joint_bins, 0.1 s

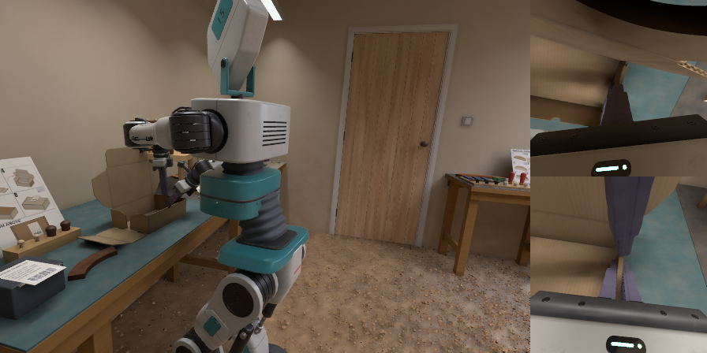R joints 54 45 -86 121 13 -71 78, 503 -131 37, 70 11 -71, 15 -99 0, 9. L joints 84 -15 -91 44 88 -81 92, 518 -127 92, 2 -10 -99, 55 -83 9, 0. Torso joints 312. Base. Camera -419 777 434, 43 -88 -20, -89 -45 5

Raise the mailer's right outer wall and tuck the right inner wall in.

128 128 128 128 128 128 128 13 127 127 128 125 128 129 126 0 128 128 128 128
